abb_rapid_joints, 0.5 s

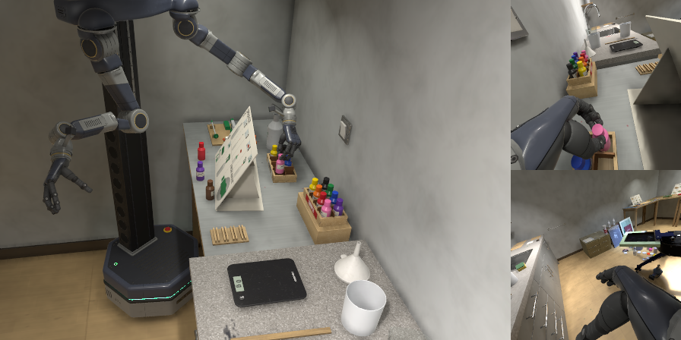R joints -14 18 98 101 29 -60 6, 358 -560 241, 76 7 -64, 9 -100 0, 96, tips 15 -12 123, 21 106 124, 4 106 125, -13 107 122, -28 104 102. L joints 48 54 -82 41 106 -50 -45, 581 273 120, -14 -37 -92, -92 39 -1, 16, tips 15 -30 124, 24 -60 125, 6 -61 125, -10 -43 56, -22 -42 51. Torso joints 825. Base. Camera 1420 -1107 1067, -48 69 -54, 79 61 6
T_ROB_R: MoveAbsJ [-13.8,18.2,97.7,101.0,29.0,-59.9,5.6], vmax, fine, tool0;
T_ROB_R: g_MoveTo 96.0;
T_ROB_R: Set_thumb [15.0,-12.1,123.1];
T_ROB_R: Set_index [21.1,105.7,124.2];
T_ROB_R: Set_middle [4.0,106.3,125.3];
T_ROB_R: Set_ring [-12.5,106.7,121.6];
T_ROB_R: Set_little [-28.1,104.4,102.2];
T_ROB_L: MoveAbsJ [48.0,53.9,-81.7,40.6,106.3,-49.9,-45.0], vmax, fine, tool0;
T_ROB_L: g_MoveTo 15.5;
T_ROB_L: Set_thumb [15.3,-30.0,124.1];
T_ROB_L: Set_index [23.6,-60.0,125.0];
T_ROB_L: Set_middle [6.1,-61.0,124.6];
T_ROB_L: Set_ring [-9.9,-42.9,55.7];
T_ROB_L: Set_little [-21.8,-41.9,50.5];
Set_torso [825.1];
Set_base [0.0,0.0,0.0];

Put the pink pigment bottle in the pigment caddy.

T_ROB_R: MoveAbsJ [-13.9,18.2,97.8,101.0,29.1,-59.9,5.6], vmax, fine, tool0;
T_ROB_R: Set_thumb [14.9,-12.0,123.1];
T_ROB_L: MoveAbsJ [43.6,52.0,-79.9,32.0,110.5,-49.2,-52.8], vmax, fine, tool0;
T_ROB_L: g_MoveTo 0.8;
T_ROB_L: Set_thumb [15.3,-34.0,123.1];
T_ROB_L: Set_index [23.6,-59.0,124.0];
T_ROB_L: Set_middle [6.1,-59.0,123.6];
T_ROB_L: Set_ring [-9.9,-42.5,56.0];
T_ROB_L: Set_little [-21.1,-41.1,51.0];
Set_base [0.1,-0.1,0.0];
